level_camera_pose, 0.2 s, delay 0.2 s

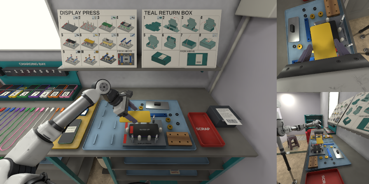R -19 449 383, 62 78 0, 0 0 -100, 73. Base. Head 0 38. Camera 563, 0 62 79, 100 0 0
R495612346562578500500500400073 B500500500 E500500

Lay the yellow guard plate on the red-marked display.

R507620337563578500500500400066
